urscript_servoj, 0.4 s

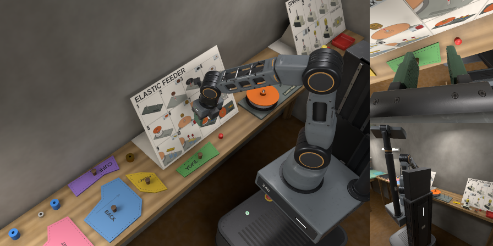R joints 57 4 119 -8 50 40, 254 -334 934, -2 -17 -99, -100 4 1, 47. Torso joints 398. Base. Camera 826 333 1906, -39 -53 -75, -81 58 0
servoj([0.9923, 0.0717, 2.0726, -0.1405, 0.8683, 0.7010])
rq_move(128)
set_torso([0.398])
set_base([0.000, 0.000, 0.0000])

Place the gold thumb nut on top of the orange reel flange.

servoj([0.7667, 0.2536, 1.8508, -0.1718, 0.9391, 0.9978])
